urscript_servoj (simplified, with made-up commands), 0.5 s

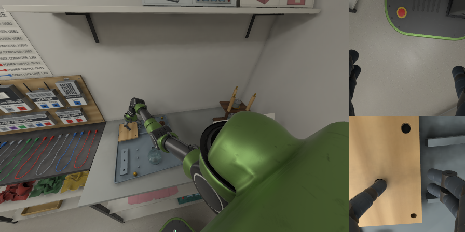R joints 13 53 45 38 -85 108, 765 -312 809, 0 0 -100, -51 -86 0, 57, tips 0 -38 145, 12 36 146, -12 37 147. L joints -1 -55 130 0 -108 1, 74 220 619, 12 0 -99, -99 0 -12, 126, tips 0 75 145, 12 -74 147, -12 -74 147. Torso joints 478. Base. Head -47 41. Camera 90 -62 1492, 52 -55 -65, -73 -68 0
right: servoj([0.2293, 0.9210, 0.7911, 0.6605, -1.4890, 1.8928])
right: rq_move(139)
right: set_thumb([0.000, -0.038, 0.145])
right: set_index([0.012, 0.036, 0.146])
right: set_middle([-0.012, 0.037, 0.147])
left: servoj([-0.0145, -0.9614, 2.2703, 0.0054, -1.8806, 0.0114])
left: rq_move(0)
left: set_thumb([0.000, 0.075, 0.145])
left: set_index([0.012, -0.074, 0.147])
left: set_middle([-0.012, -0.074, 0.147])
set_torso([0.478])
set_base([0.000, 0.000, 0.0000])
set_head([-0.8167, 0.7103])

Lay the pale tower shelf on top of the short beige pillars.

right: servoj([0.2286, 0.9231, 0.7464, 0.6628, -1.4542, 1.8662])
right: set_index([0.012, 0.034, 0.146])
right: set_middle([-0.012, 0.035, 0.147])
left: servoj([-0.0160, -0.9590, 2.2698, 0.0062, -1.8836, 0.0130])
set_base([0.000, 0.000, 0.0004])
